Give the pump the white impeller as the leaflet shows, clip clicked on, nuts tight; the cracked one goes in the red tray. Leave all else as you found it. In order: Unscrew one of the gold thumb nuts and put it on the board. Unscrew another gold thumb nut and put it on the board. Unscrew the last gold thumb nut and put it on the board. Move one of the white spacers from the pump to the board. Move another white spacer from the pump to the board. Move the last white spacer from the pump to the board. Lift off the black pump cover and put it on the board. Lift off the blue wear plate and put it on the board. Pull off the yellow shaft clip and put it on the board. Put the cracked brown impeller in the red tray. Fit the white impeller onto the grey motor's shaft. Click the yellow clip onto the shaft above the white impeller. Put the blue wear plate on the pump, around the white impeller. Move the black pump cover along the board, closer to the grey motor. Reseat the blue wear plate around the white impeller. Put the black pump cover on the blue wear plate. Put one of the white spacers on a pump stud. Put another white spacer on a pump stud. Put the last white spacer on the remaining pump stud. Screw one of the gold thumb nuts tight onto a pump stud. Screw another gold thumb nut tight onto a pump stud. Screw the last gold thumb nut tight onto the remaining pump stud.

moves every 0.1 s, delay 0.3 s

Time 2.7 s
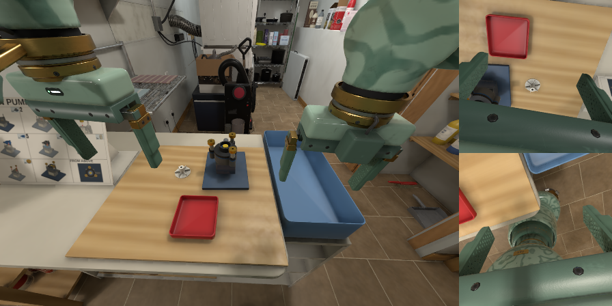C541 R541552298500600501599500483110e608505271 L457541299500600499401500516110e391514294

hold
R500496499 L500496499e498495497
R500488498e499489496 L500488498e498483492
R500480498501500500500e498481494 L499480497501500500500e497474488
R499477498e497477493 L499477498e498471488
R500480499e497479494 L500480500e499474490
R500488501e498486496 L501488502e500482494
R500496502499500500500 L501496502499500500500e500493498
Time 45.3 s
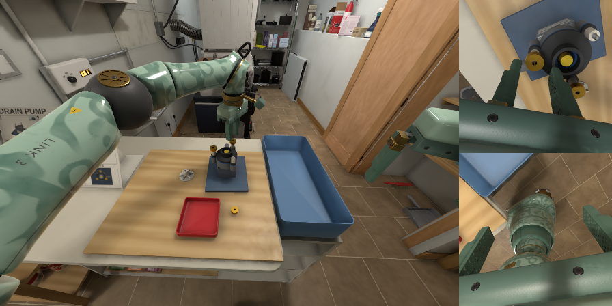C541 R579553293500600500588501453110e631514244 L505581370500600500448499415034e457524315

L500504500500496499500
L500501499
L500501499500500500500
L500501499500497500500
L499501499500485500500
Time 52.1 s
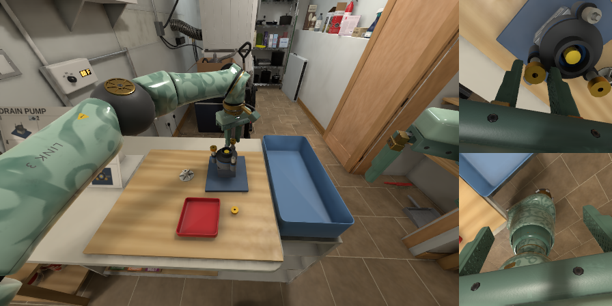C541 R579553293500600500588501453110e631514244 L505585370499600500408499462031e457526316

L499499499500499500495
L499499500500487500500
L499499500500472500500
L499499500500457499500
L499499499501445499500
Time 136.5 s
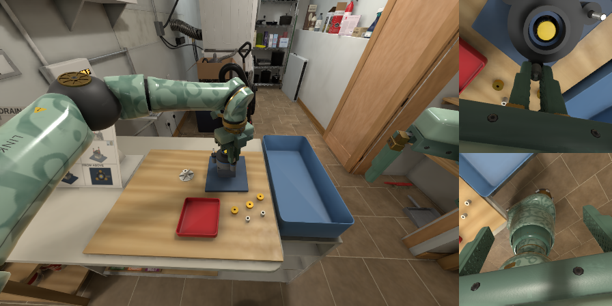C541 R579553293500600500588501453110e631514244 L505588349500600500586500550012e441524317

L500491499
hold
hold
hold
hold
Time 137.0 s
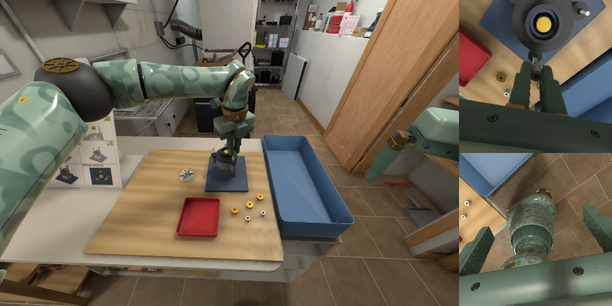C541 R579553293500600500588501453110e631514244 L505580349500600500586500551012e441519316

L491499505
L481499511
L468499520
L458500527
L450500532
L446500534500500501500
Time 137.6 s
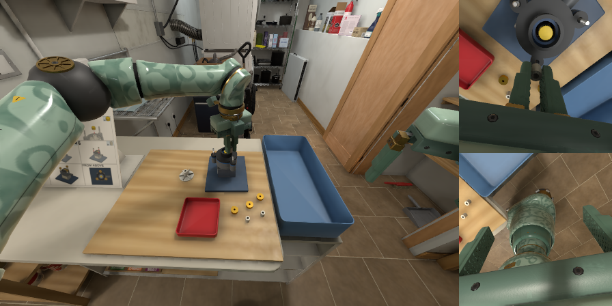C541 R579553293500600501588501453110e631514244 L501579351500600500586500550012e439519316

L444500535
L445503534
L451518530
L461535524
L477551514
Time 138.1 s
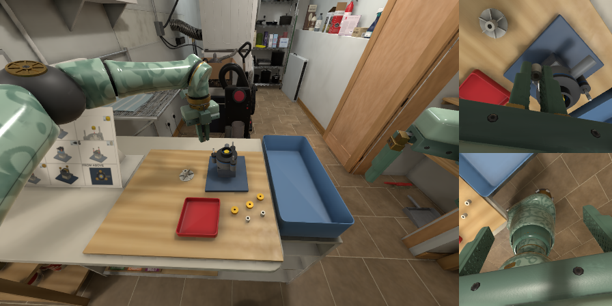C541 R579553293500600501588501453110e631514244 L476580368500600499586500550012e428521315

L491558505
L499552501
L501542499
L501531499
L501524499
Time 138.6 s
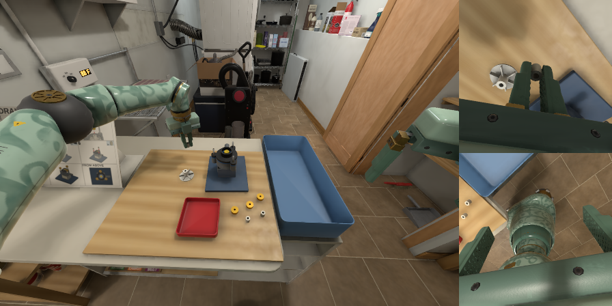C541 R579553293500600501588501453110e631514244 L459602379500600499586501551012e425536317

L501516499
L500511499
L500505500
hold
hold
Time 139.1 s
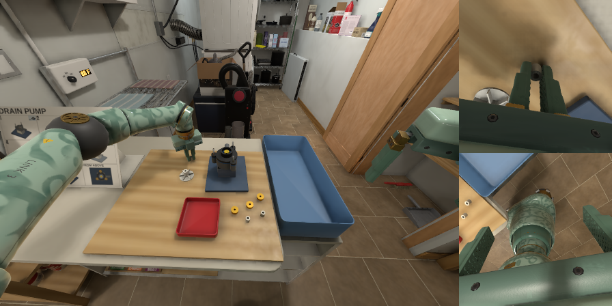C541 R579553293500600500588501453110e631514244 L459616379500600500586500551012e427542317

L500500499500501500511
hold
hold
hold
L500498500
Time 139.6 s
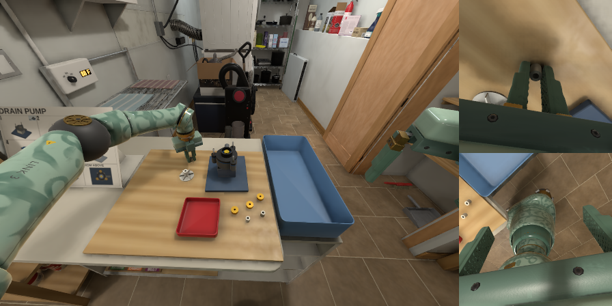C541 R579553293500600500588501453110e631514244 L459617378500600500587500550023e427543317

L500490500
L500479500
L500464500
L501452499
L504443497
L511441494500499500531
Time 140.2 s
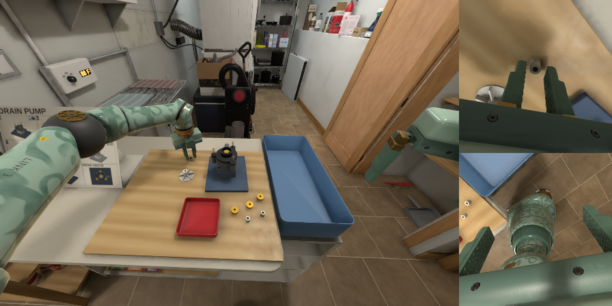C541 R579553293500600500588501453110e631514244 L459611379500600500587500550023e426541317

L526449488
L541461481
L551477475
L555490473
L551498474
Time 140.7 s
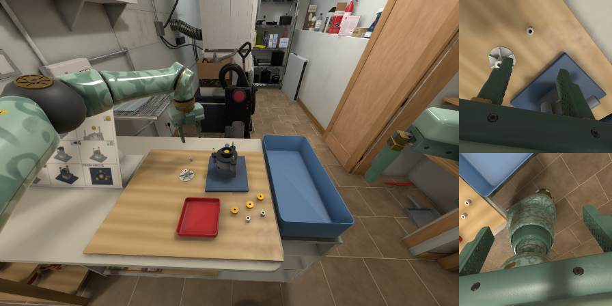C541 R579553293500600500588501453110e631514244 L469582374500600500586500551054e427523315

L545499478
L535500482
L525500487
L516500492
L510500495
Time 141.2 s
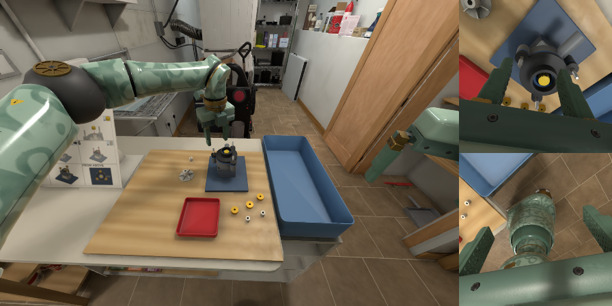C541 R579553293500600500588501453110e631514244 L494580362499600500586501551054e439521316

L505500497
hold
hold
hold
hold
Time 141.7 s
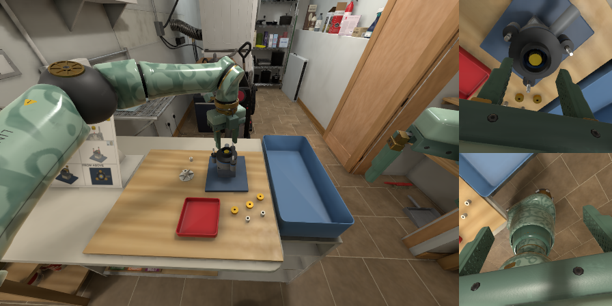C541 R579553293500600500588501453110e631514244 L499580359499600500586501550054e442521316

hold
hold
L499500500
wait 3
L500507499
L500515499
L499520499
L499519499
L500515499
L500509500
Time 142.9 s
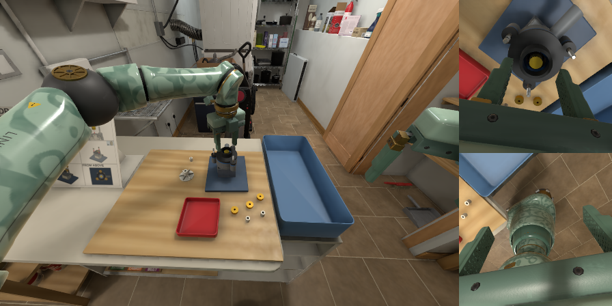C541 R579553293500600500588501453110e631514244 L499584359499600500586501551054e441524317

L500504500
hold
hold
L500499499500500499485
hold
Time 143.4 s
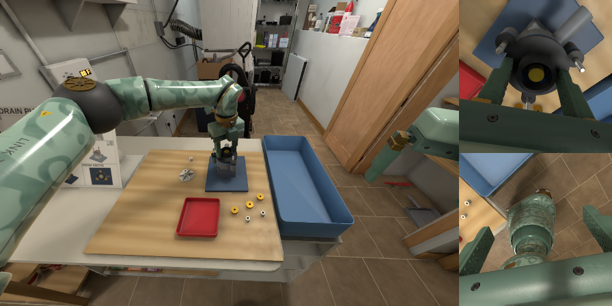C541 R579553293500600500588501453110e631514244 L499590359499600500586501551054e441526317

L500500500500500500500
hold
L499497499
L499492499500500500495
L500486500
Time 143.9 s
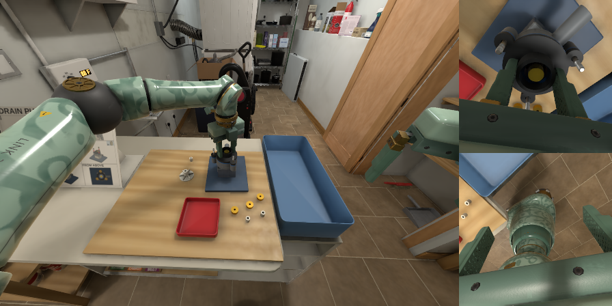C541 R579553293500600501588501453110e631514244 L499590359500600500586500551043e441527317

L500482500
L500480499
L500480499
L500483499
L500488500
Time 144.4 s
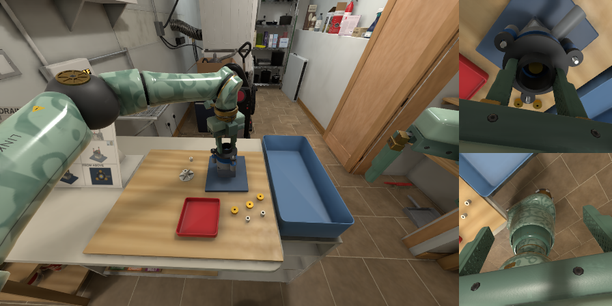C541 R579553293500600500588501453110e631514244 L499583359500600500586500551043e441523317

L500493500
hold
hold
hold
L491499502
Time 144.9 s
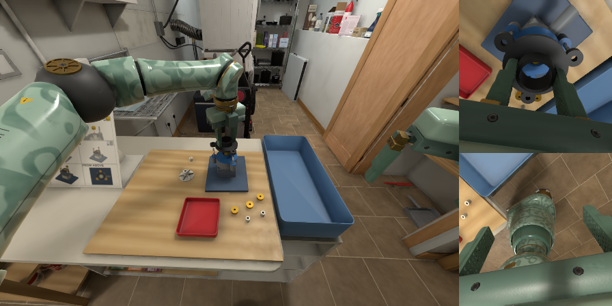C541 R579553293500600500588501453110e631514244 L499578359500600500586500550043e442520316

L480499505
L466499510
L454499514
L446499517
L441499519500500501500
L439499519
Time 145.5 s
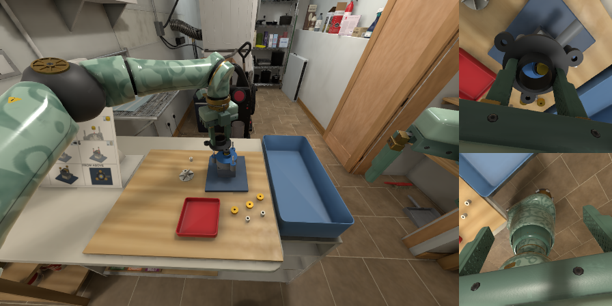C541 R579553293500600500588501453110e631514244 L491578362500600500586500550043e436520316

L439500519
L440502519
L442507518
L453524515500500501500
L466542510
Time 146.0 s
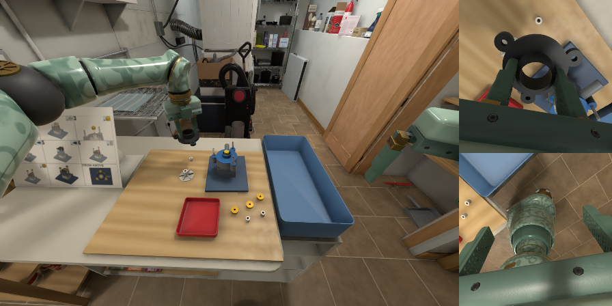C541 R579553293500600501588501453110e631514244 L461578372500600500586500550043e419520313

L482554505
L494555502
L500547500
L502537499
L502528499
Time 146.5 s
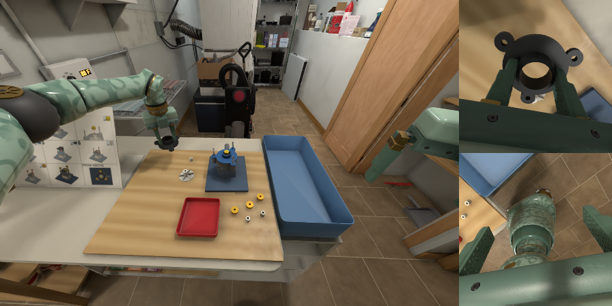C541 R579553293500600500588501453110e631514244 L439594379500600499586500550043e413530312

L501522499
L501515499
L501509499
L500504499
hold
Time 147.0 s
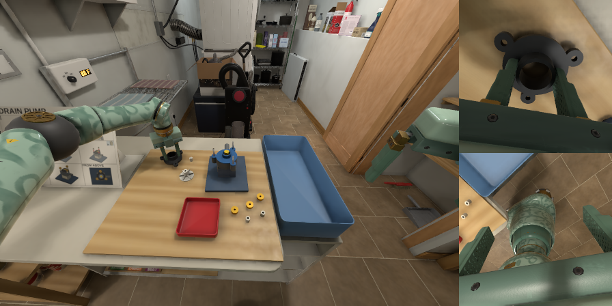C541 R579553293500600501588501453110e631514244 L439613379500600500586501551043e415540314

hold
L500500500500500500500
hold
hold
hold
L500500500500500500511
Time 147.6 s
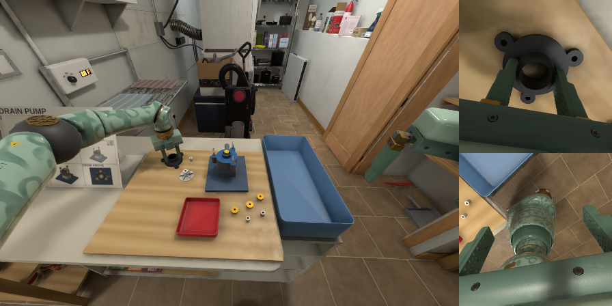C541 R579553293500600500588501453110e631514244 L439615379500600500586499551043e414542314

hold
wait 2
L500496499
L500488499500500501500
L500475499
L500460499
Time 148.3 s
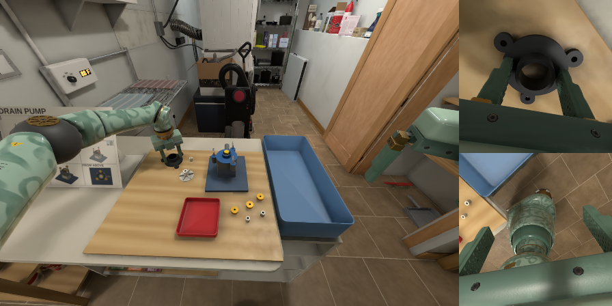C541 R579553293500600500588501453110e631514244 L439615379501600500586500551054e415542314

L503447499
L510441497
L522444492
L539457487
L552472483499500500491
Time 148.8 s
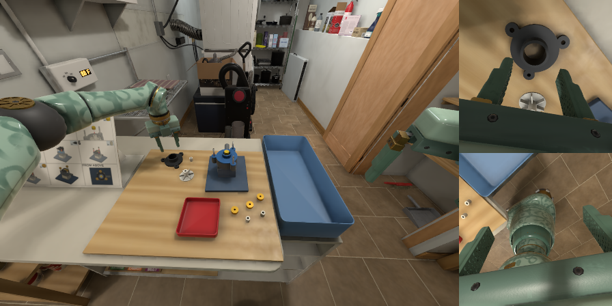C541 R579553293500600500588501453110e631514244 L440596379500600501586500551054e413533313

L560486480
L562496479
L563499479500500499500
L561500480
L556500481
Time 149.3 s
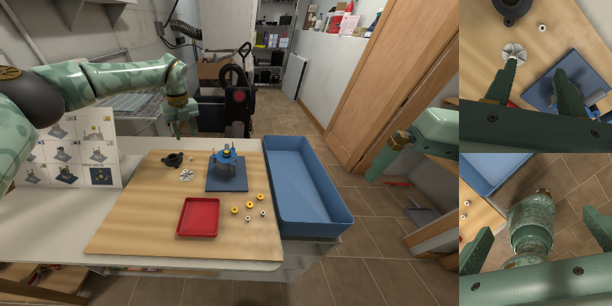C541 R579553293500600500588501453110e631514244 L467580370499600500586501550045e422521314

L547500484
L536500487
L525500491
L515500494
L509499497
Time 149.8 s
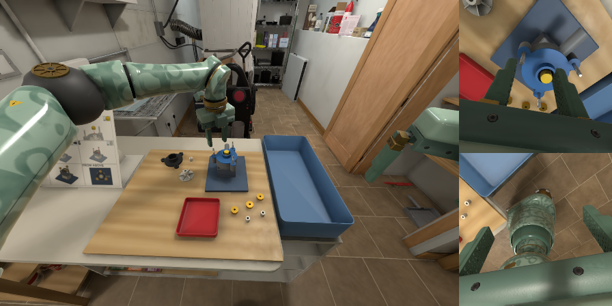C541 R579553293500600500588501453110e631514244 L493580361499600500586501551045e436521316

L504499498
L501499499
hold
hold
L500509500
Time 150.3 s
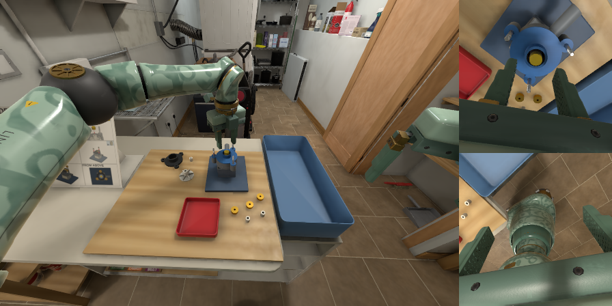C541 R579553293500600500588501453110e631514244 L499580359500600500586501550045e442521316

L500518500
L499524499
L499524499
L500518499
L500511500
L500505500
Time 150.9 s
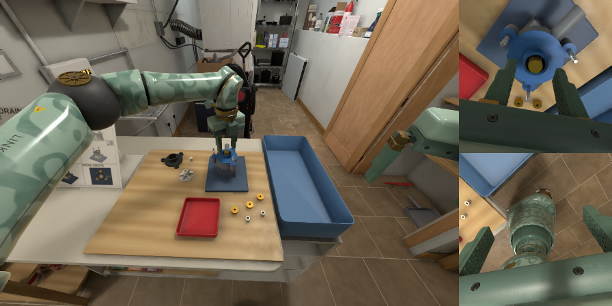C541 R579553293500600500588501453110e631514244 L499586359500600500586501550045e441525317

hold
hold
L500499499500500500484
hold
hold
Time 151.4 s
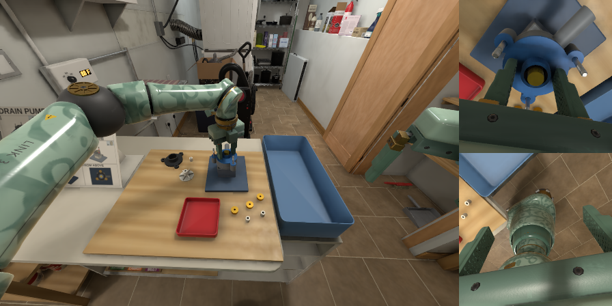C541 R579553293500600500588501453110e631514244 L499592359500600500586501551045e441528318

hold
L500499499501500500495
L500494499
L499488500
L499482500
L500479500
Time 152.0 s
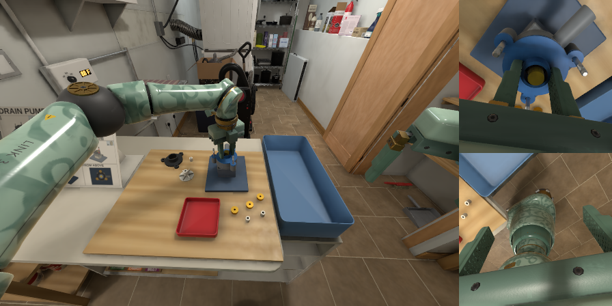C541 R579553293500600500588501453110e631514244 L499592359499600500586500551033e441528318

L500479499
L500481499
L500484499
L500489500
hold
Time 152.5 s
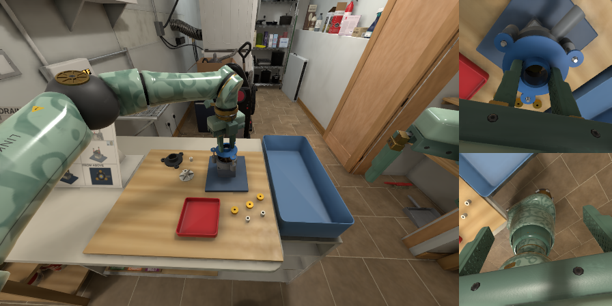C541 R579553293500600500588501453110e631514244 L499582359500600500586500551033e441522317

hold
hold
L492499495
L482499490
L468499484
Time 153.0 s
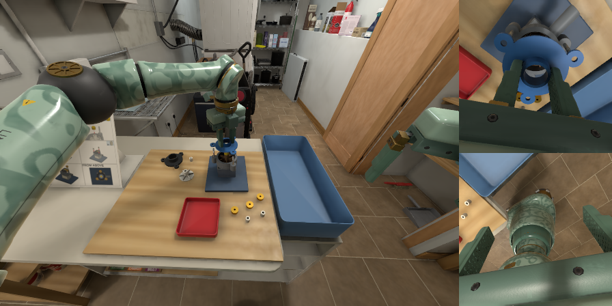C541 R579553293500600500588501453110e631514244 L499579359500600500586500551033e441521316

L458499479
L450499475499500500500
L445499472
L443499471
L443500471
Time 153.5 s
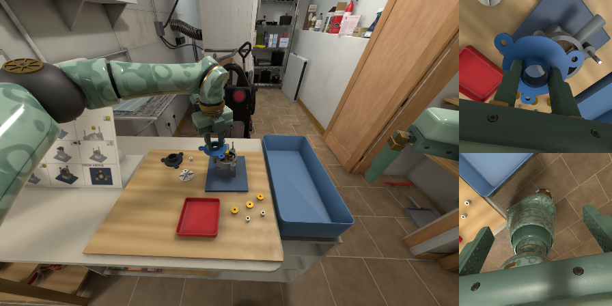C541 R579553293499600500588501453110e631514244 L487579353500600501586500551033e426519314

L443503471
L445508472
L455525477
L467543483
L482553491e489520493
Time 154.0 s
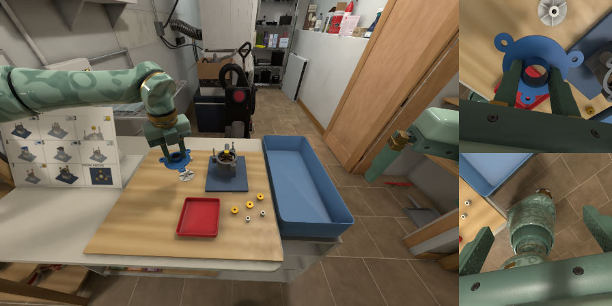C541 R579553293499600500588501453110e631514244 L455580337500600501586499550033e391521297

L494554497499500500500
L499546499
L500537499
L500527499
L500521499
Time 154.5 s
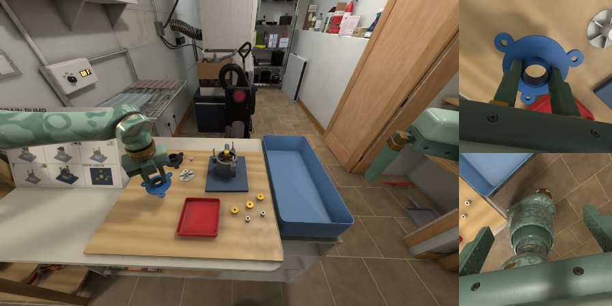C541 R579553293500600501588501453110e631514244 L443604332499600499586501551033e385533294

L500515499
L500510500
L500504500
hold
hold
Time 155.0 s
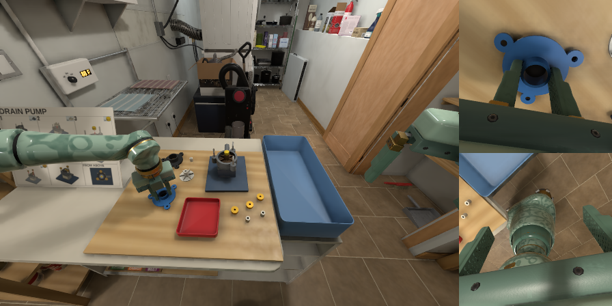C541 R579553293500600501588501453110e631514244 L443616332500600499586501551033e386537295

L500500500
hold
hold
hold
L500500500500500500512
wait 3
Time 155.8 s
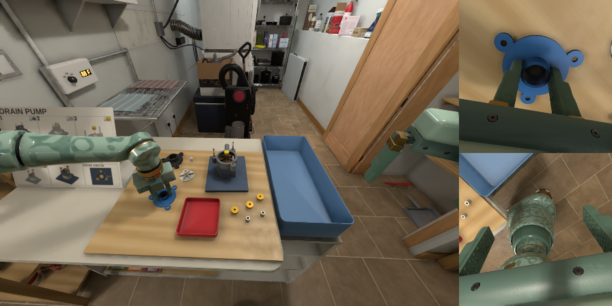C541 R579553293500600500588501453110e631514244 L443617332500600500586501551033e386537296

hold
L500492500
L500482500
L500466499
L501452500
L505442502
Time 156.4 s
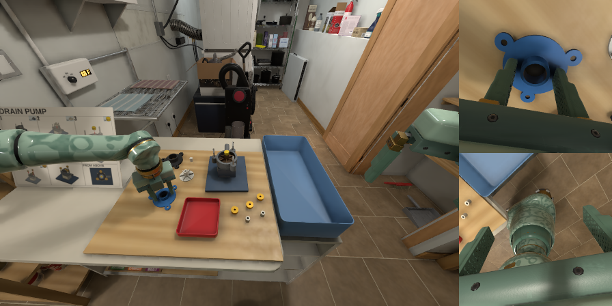C541 R579553293500600500588501453110e631514244 L443613332500600499586501551045e386536295

L511439505500500500500
L525447513
L541459520500500500484e536475527
L553476526e548480533
L558490528
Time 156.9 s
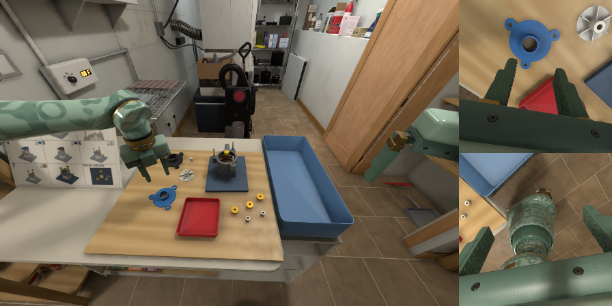C541 R579553293500600501588501453110e631514244 L448586335500600500586500551045e388525296

L560498529
L560500529
L556500527
L550500524
L540500519
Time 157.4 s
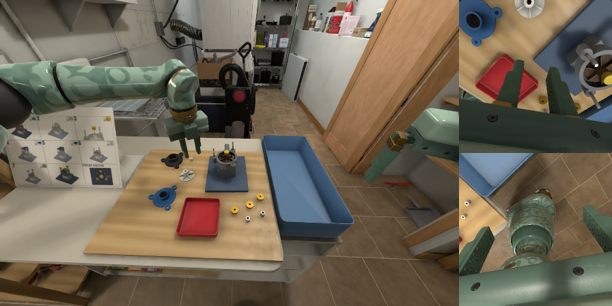C541 R579553293500600500588500453110e631514244 L475579347500600499586501550029e411519309

L530500515
L519500510
L511501506
L505501503
L502500502
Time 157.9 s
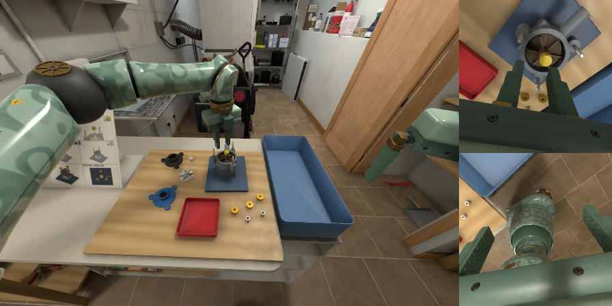C541 R579553293500600501588501453110e631514244 L497579358500600499586501550029e439521316

hold
hold
L499507499
L499515499
L500520499
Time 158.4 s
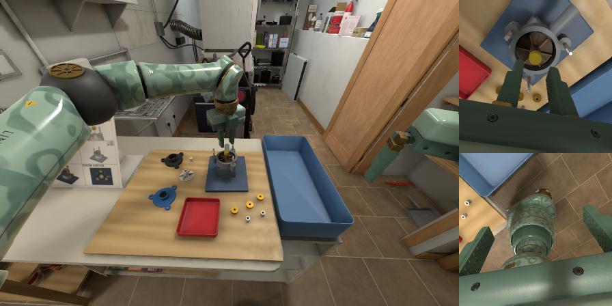C541 R579553293500600500588501453110e631514244 L499579359500600500586500550029e441521316

L500520499
L500515499
L500510500
L500504500
hold
